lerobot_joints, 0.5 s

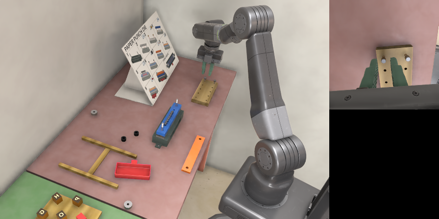R joints 34 50 63 0 68 -137, 531 -397 70, 0 0 -100, -97 -23 0, 22. Torso joints 383. Base. Camera 18 801 908, 40 -65 -65, -82 -57 7
{"j1.pos": 34.0, "j2.pos": 49.9, "j3.pos": 62.5, "j4.pos": 0.0, "j5.pos": 67.5, "j6.pos": -137.2, "grip.pos": 20, "t1.pos": 382.7, "forward.pos": 0.0, "left.pos": 0.0, "turn_left.pos": 0.0}

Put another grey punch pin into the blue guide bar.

{"j1.pos": 33.8, "j2.pos": 50.2, "j3.pos": 62.8, "j4.pos": 0.0, "j5.pos": 66.8, "j6.pos": -137.0, "grip.pos": 20, "t1.pos": 382.6, "forward.pos": -0.1, "left.pos": -0.1, "turn_left.pos": 0.0}
